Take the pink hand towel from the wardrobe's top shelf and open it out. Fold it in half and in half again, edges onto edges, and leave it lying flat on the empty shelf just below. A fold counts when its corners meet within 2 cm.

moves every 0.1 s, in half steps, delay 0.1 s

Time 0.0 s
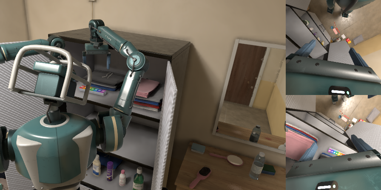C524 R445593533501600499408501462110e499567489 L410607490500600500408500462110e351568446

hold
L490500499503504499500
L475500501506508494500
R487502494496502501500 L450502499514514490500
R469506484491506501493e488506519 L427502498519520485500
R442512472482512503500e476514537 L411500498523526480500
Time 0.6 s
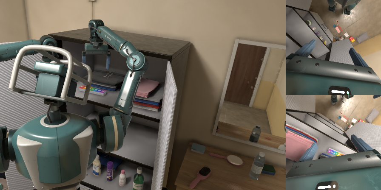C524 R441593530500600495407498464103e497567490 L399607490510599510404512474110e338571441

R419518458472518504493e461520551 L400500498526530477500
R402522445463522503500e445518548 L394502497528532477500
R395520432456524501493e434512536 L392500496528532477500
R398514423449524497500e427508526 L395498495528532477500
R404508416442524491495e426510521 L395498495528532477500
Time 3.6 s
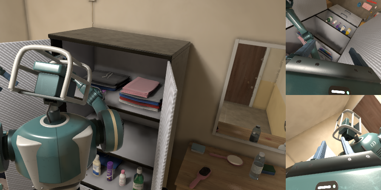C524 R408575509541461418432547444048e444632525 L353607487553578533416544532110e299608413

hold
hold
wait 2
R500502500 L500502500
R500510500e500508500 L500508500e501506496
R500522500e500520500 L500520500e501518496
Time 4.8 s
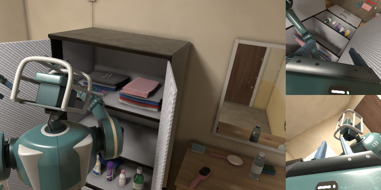C524 R408589509541461418432547444045e445645525 L353621487553578533416544532110e298620412

R500544500e500544500 L500544500e500544500
R500542500e498544499 L500542500e500544500
R500544500e500544500 L500544500e500544500
R500546500e500544500 L500546500e500544500
R500544500e500544500 L500544500e500544500
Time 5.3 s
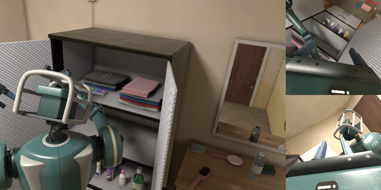C524 R408600509541461418432547444045e445657525 L353632487553578533416544532110e298631412

R500542500e500542500 L500542500e500544500
R500544500e500544500 L500544500e500546500
R500544500e500544500 L500544500e500546500
R500542500e498542499 L500542500e500544500
R500534500e496538499 L500534500e501538503
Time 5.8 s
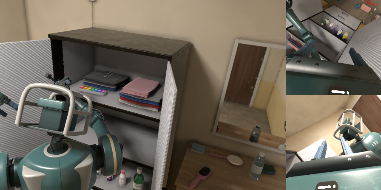C524 R408611509541461418432547444045e445668525 L353643487553578533416544532110e298643412

R500524500e496526499 L500522500e501528503
L500510500e502514501
hold
hold
hold
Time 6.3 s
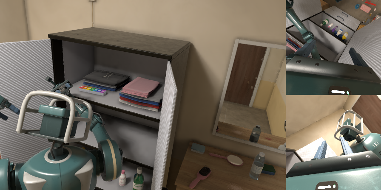C524 R408614509541461418432547444045e444672525 L353646487553578533416544532110e299647412

R500502500 L500502500
hold
R506496500500496500500
R520486498499488502500
R539470497499478502500
R559458497499464502500e491500495
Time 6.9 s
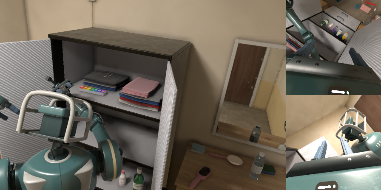C524 R412611508548461421437546438045e444671524 L353646487553578533416544532110e299647412

R581450502503452503500e488502492
R602448508509442505500e484502491
R619452520517434507500e482500490
R632464534524426511500e482500490
R640480547534422519500e478496489
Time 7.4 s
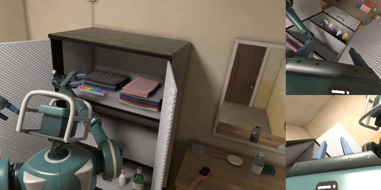C524 R439598512584472454474552419045e440671522 L353646487553578533416544532110e299647412

R637500559544424526500e477500487
R629518569553426533500e477500487
R617534574559434539500e479500487
R598544574559444545500e483500488
R580552573560452550500e483498488
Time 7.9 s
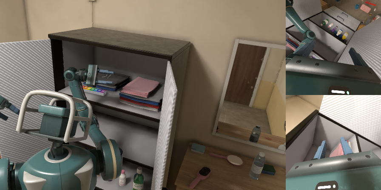C524 R472603530599510510497583444045e435670519 L353646487553578533416544532110e299647412

R562552563556462549500e483498488
R548550555550470547500e485500489
R534544546540480540500e490500493
R521534534530486532500e495498496
R512522521520492523500e495498496
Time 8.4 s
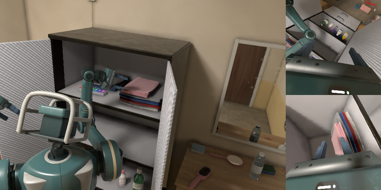C524 R483615543584535542472593478045e432670517 L353646487553578533416544532110e299647412

R507512511511496512500
R501504504
hold
hold
hold
R510504516497500503492
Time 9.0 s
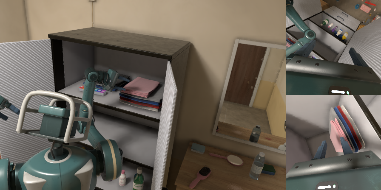C524 R484617545581538545467593482045e431670517 L353646487553578533416544532110e299647412

R524508532496500507479
R536512547494500513500
R540514554491500514476
R541516559491500516500
R541516559491498514483
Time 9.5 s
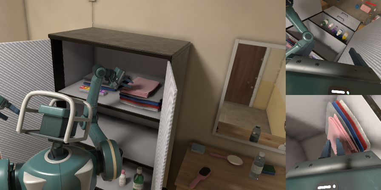C524 R494620558576550542456586475007e437665520 L353646487553578533416544532110e299647412

R541520557493498515500
R537524551494500513500e513480504
R526528537e502496501
R514530523
R508530515
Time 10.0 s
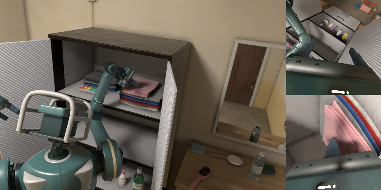C524 R501627569572557540450582472000e441663522 L353646487553578533416544532110e299647412

R507526511
R505514506
R502504501
R502502501
hold
hold
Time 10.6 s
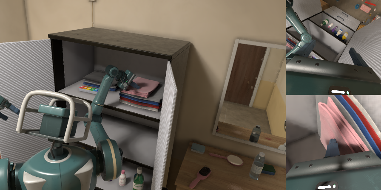C524 R502630570572557540451582472000e441665522 L353646487553578533416544532110e299647412

R500506500
R502512501
hold
R501506503499500502500
R501506503
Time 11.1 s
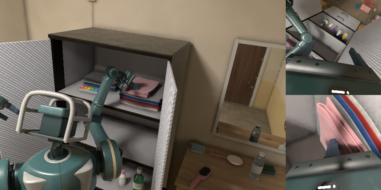C524 R502630570572556540451583472000e440666522 L353646487553578533416544532110e299647412

hold
hold
R494508486
R489508469
R482506457
R477504451
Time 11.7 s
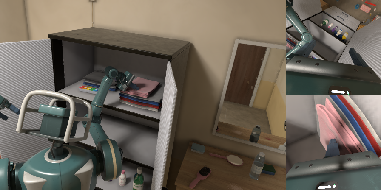C524 R500631565572556541451583473000e438668521 L353646487553578533416544532110e299647412

R477492453
R476480455498500499511
R472478454501500490500
R467484450504500480524
R465498450504498472500
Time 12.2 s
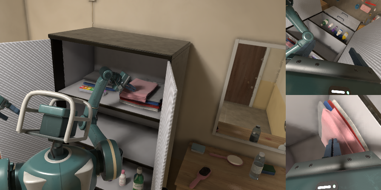C524 R494627554574552542455585473013e432670517 L353646487553578533416544532110e299647412

R467506450505498470519e482572484
R467510450508498469500e499580491
R469510451508498469517e515582498
R469514457507498471500e516576495
R473516465506500475517e512568489
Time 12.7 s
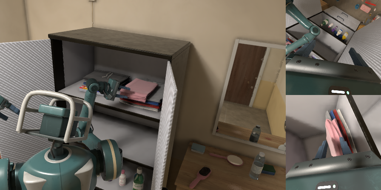C524 R485629541584528546481596478049e431690514 L353646487553578533416544532110e299647412

R484520478506500481500
R494522492506500487517
R501524504506500494500
R503528509508500496515
R505526512507500498500
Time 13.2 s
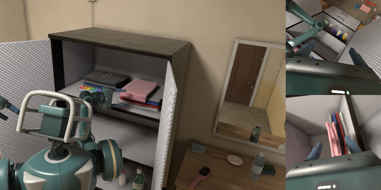C524 R483636538587513548494599485084e434703511 L353646487553578533416544532110e299647412

R505522512505500497500
R504514508
hold
hold
hold
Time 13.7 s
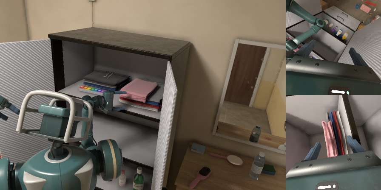C524 R483639540587511549495599487086e436708510 L353646487553578533416544532110e299647412

R512500514
R527500529
R538498539
R541498542500500500492
R537492536
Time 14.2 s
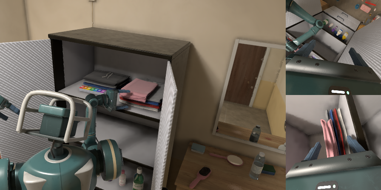C524 R491638548587511548495599487078e440707513 L353646487553578533416544532110e299647412

R527486527500500500483
R512478510
R501476496500500500483
R495480490
R495488490500500500488
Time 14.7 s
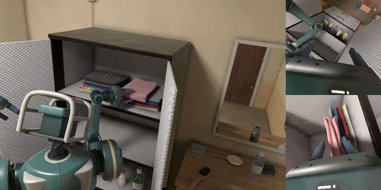C524 R493633549587511548495599487048e440702516 L353646487553578533416544532110e299647412

R500494500
R505500512
R505502512e513502506
hold
hold
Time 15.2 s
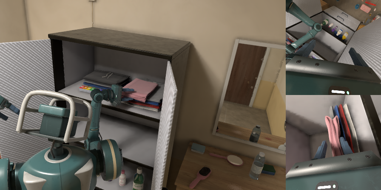C524 R494633551587511548495599487044e442701517 L353646487553578533416544532110e299647412

hold
R499504502500500500488
R501508503500500500477
R500510500
R501510498500500500478
R501510498
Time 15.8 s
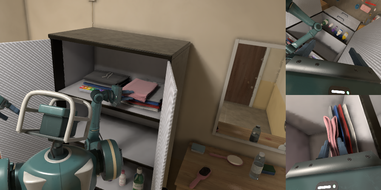C524 R494635550587511548495599487015e442703516 L353646487553578533416544532110e299647412

R500508500
R500508500
hold
hold
R499506502499500502490
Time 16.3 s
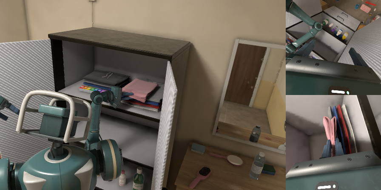C524 R494635550587510548496599488013e442704516 L353646487553578533416544532110e299647412

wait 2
R501508503497500503495
R501508503497500503495
R501508503497500503495
R500508500
R490502486499496502500
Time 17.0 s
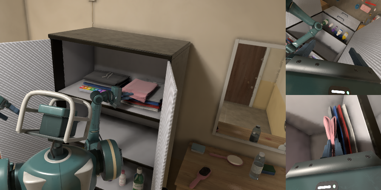C524 R493635550587510548496599488010e442704516 L353646487553578533416544532110e299647412

R479496473502494501500
R469488459504492499500
R464480453507490498500
R469482457507492498500
R476486468505494497500
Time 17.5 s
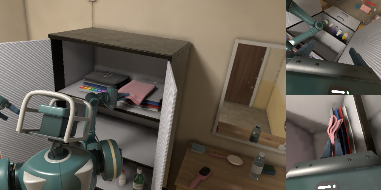C524 R486631540583507555497600492010e436702513 L353646487553578533416544532110e299647412

R488494484
R495498494503498499500
hold
hold
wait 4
R480500496507496498500e503510497
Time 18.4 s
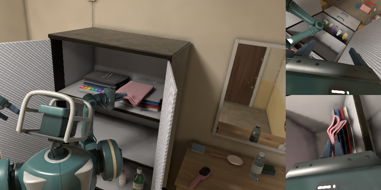C524 R485631538582506556498600493010e435702512 L353646487553578533416544532110e299647412

R459500491516490496500e511520497
R433502486523482494500e515532492
R414506486525476493500e506538479
R397512493523470494500e490540464
R390520504516466496500e485538460
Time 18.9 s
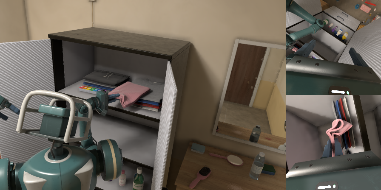C524 R467632536572492569502599510010e436711508 L353646487553578533416544532110e299647412

R388530516509464499500
R389538527504462501500e500532473
R392548532500460500500e515534484
R398556531498462499500e519540479
R405566529498464499500e519548464
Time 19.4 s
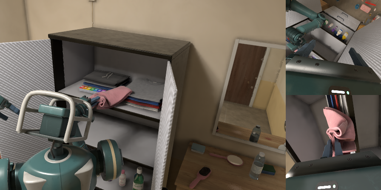C524 R438644542545489589498599513010e436720500 L353646487553578533416544532110e299647412

R410572529498466499500e523550461
R416580527495468496500e528548463
R418586527491470495500e530544463
R423588524489474495500e527536466
R428588522487478496500e524530470
